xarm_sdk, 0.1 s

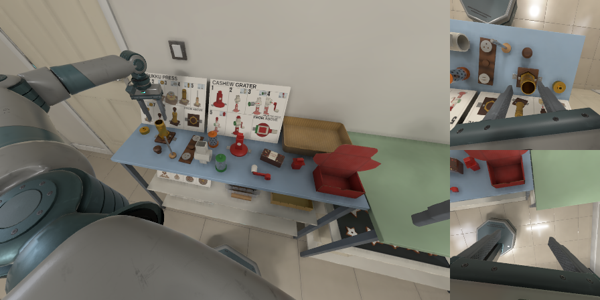R 416 -369 282, 0 0 -100, 0 -100 0, 128. L 498 636 160, 0 0 -100, -52 85 0, 66. Base. Head 29 50. Camera 122 38 640, 56 31 -77, 48 -88 0
right.set_servo_cartesian([416.2, -368.9, 281.7, 179.9, 0.1, 0.0])
right.set_gripper_position(850)
left.set_servo_cartesian([497.9, 636.3, 160.1, -179.9, 0.2, -148.6])
left.set_gripper_position(437)
base.move(0.0, 0.0, 0.0)
head.move(28.6, 49.9)

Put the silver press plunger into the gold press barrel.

right.set_servo_cartesian([416.3, -369.2, 281.7, 179.9, 0.1, 0.0])
left.set_servo_cartesian([464.5, 585.0, 192.0, -180.0, 0.1, -126.1])
left.set_gripper_position(404)
